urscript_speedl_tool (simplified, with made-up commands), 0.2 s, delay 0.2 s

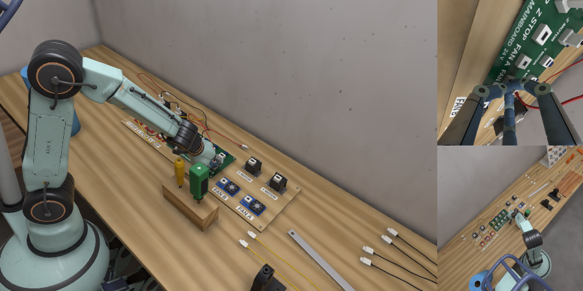R 8 776 724, 36 86 36, 58 -51 64, 2, tips 0 -3 144, 11 4 144, -11 5 143. Base. Camera 1679, 3 69 73, 100 -4 0

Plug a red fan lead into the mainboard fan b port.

speedl(in_tool([0.000, 0.008, -0.010, 0.00, 0.00, 0.00]), a=5)
rq_move(249)
set_thumb([0.000, 0.000, 0.000])
set_index([0.000, 0.000, 0.000])
set_middle([0.000, 0.000, 0.000])
set_base([0.000, 0.000, 0.00])
